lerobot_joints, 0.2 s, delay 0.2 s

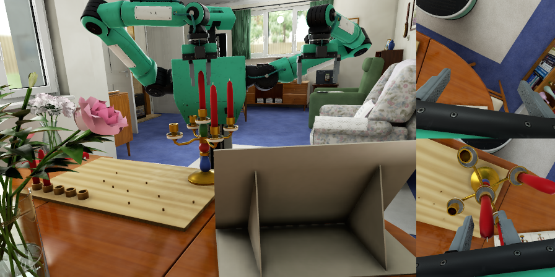R joints 131 18 -102 104 128 -84 68, 449 7 359, 0 1 -100, -20 98 1, 40. L joints 11 108 17 126 122 -101 41, 352 406 344, 0 0 -100, 0 100 0, 110. Torso joints 475. Base. Camera 1427 134 427, -96 -11 -26, -10 99 -5
{"right_j1.pos": 131.3, "right_j2.pos": 18.4, "right_j3.pos": -101.5, "right_j4.pos": 104.0, "right_j5.pos": 128.4, "right_j6.pos": -83.6, "right_j7.pos": 68.0, "right_grip.pos": 36, "left_j1.pos": 10.9, "left_j2.pos": 108.5, "left_j3.pos": 17.5, "left_j4.pos": 126.4, "left_j5.pos": 122.2, "left_j6.pos": -100.7, "left_j7.pos": 40.6, "left_grip.pos": 100, "t1.pos": 475.1, "forward.pos": 0.0, "left.pos": 0.0, "turn_left.pos": 0.0}

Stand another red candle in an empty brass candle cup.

{"right_j1.pos": 134.2, "right_j2.pos": 18.2, "right_j3.pos": -99.5, "right_j4.pos": 99.3, "right_j5.pos": 131.9, "right_j6.pos": -89.1, "right_j7.pos": 65.7, "right_grip.pos": 36, "left_j1.pos": 11.0, "left_j2.pos": 108.4, "left_j3.pos": 17.4, "left_j4.pos": 126.4, "left_j5.pos": 122.2, "left_j6.pos": -100.8, "left_j7.pos": 40.6, "left_grip.pos": 100, "t1.pos": 475.0, "forward.pos": -0.2, "left.pos": 0.1, "turn_left.pos": 0.0}
